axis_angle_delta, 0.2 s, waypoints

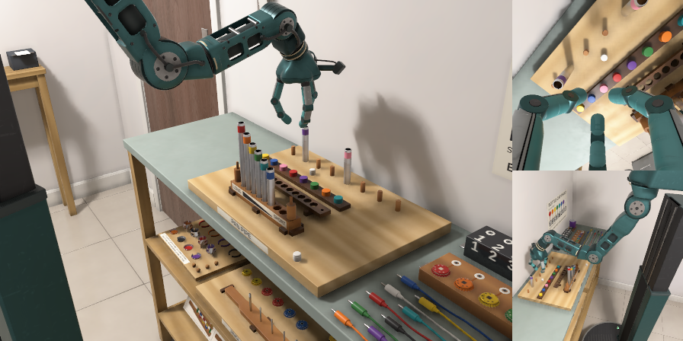R 542 -139 164, -1 -1 -100, -100 1 1, 32, tips 0 -24 152, 21 12 152, -21 12 152. Base. Camera -360 -800 573, 67 60 -44, 65 -76 -5

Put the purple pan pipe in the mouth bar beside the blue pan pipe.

position: 4.3 1.6 -0.9; rotation: -0.07 -0.26 -0.96 1.9; gripper: 3.2; thumb: 0.0 0.0 0.0; index: 0.0 0.0 0.0; middle: 0.0 0.0 0.0
base: 0.0 0.0 0.0
